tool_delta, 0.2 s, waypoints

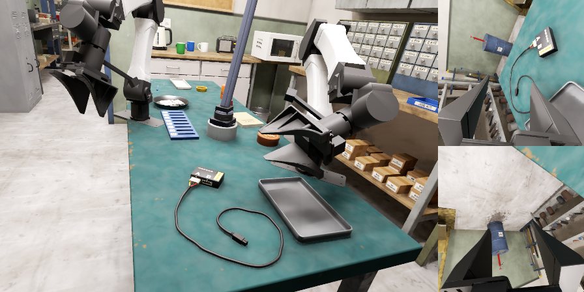R -295 237 641, -14 85 -50, 85 -15 -50, 75. L 122 214 492, -85 43 -30, 33 88 33, 75. Camera 346, 5 42 90, 99 -11 0

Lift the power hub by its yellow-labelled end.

R510521495503515509500 L504507510495508528500
